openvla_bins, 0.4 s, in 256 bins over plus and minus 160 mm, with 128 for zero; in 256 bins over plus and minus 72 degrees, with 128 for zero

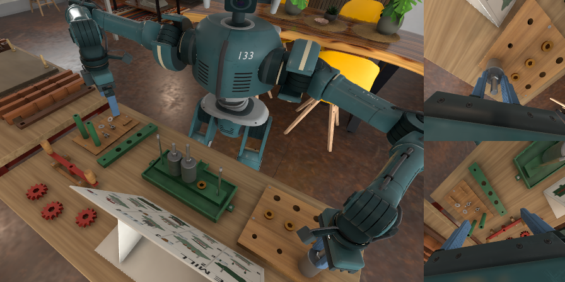R -324 -125 724, -4 70 72, 56 61 -56, 110. L 252 266 534, -5 70 71, 12 -71 70, 30. Base. Camera 1475, 5 -70 -72

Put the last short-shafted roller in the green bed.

128 128 128 128 128 128 255 128 128 128 128 128 128 0 128 128 128
